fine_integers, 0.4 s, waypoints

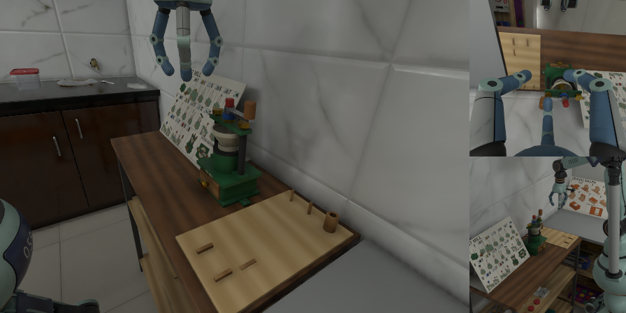R 374 -73 338, 1 1 -100, 45 90 1, 60, tips 0 -38 146, 32 19 147, -33 19 147. Base. Camera 196 -485 394, 51 73 -45, 83 -55 4
37442,-7347,33770,7180,30531,105,5985,0,-3811,14646,3235,1894,14698,-3302,1918,14665,0,0,0

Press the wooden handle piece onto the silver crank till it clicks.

34253,-7143,33665,7959,30354,18,6004,0,-3821,14643,3241,1909,14692,-3318,1916,14659,0,-2,0
